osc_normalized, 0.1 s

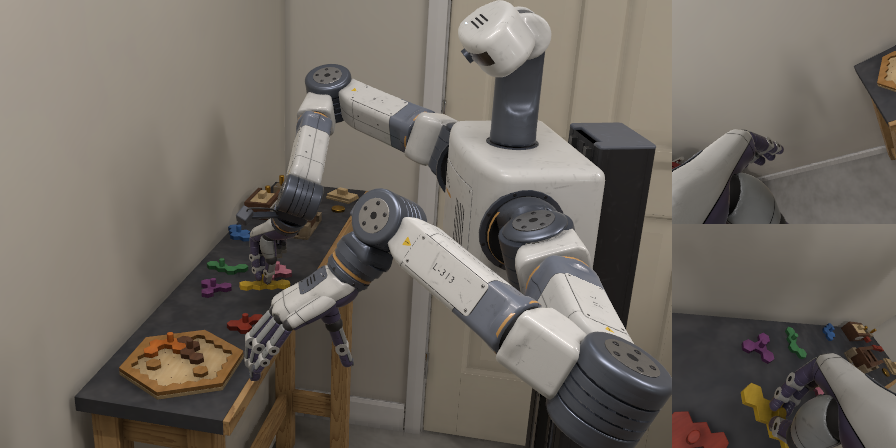R 430 -286 934, 3 1 -100, 41 -91 0, 4, tips 15 37 124, 24 55 125, 7 57 126, -10 41 60, -21 41 54. L 401 300 1090, 0 0 -100, -100 0 0, 96, tips 15 12 123, 21 -106 124, 4 -106 125, -13 -107 122, -28 -104 102. Base. Camera 473 1265 1672, -11 -92 -38, -99 11 2

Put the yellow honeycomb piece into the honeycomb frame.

[0.038, 0.061, -0.002, -0.007, -0.019, 0.197, 1.00, 0.000, 0.000, 0.000, 0.000, 0.000, 0.000, 0.000, 0.000, 0.000, 0.000, 0.000, 0.000, 0.000, 0.000, 0.000, 0.000, 0.000, 0.000, 0.000, 0.000, 0.000, -1.00, 0.000, 0.000, 0.000, 0.000, 0.000, 0.000, 0.000, 0.000, 0.000, 0.000, 0.000, 0.000, 0.000, 0.000, 0.000, 0.000, 0.000, 0.000]
